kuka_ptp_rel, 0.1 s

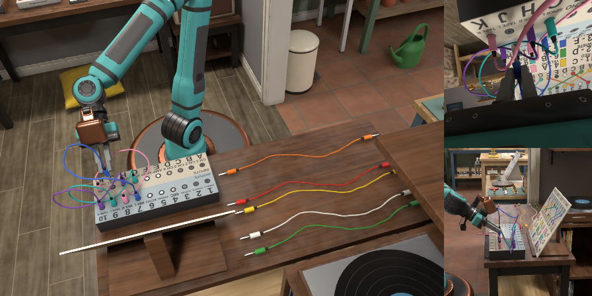R joints 34 -25 135 61 47 -86, 507 -125 928, 79 25 -56, -30 95 0, 13. Camera 1148 280 1726, -67 -7 -74, -5 100 -6

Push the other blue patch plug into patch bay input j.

PTP_REL {A1 0.12, A2 0.09, A3 0.13, A4 0.46, A5 0.14, A6 -0.51}
GRIP(0.0)
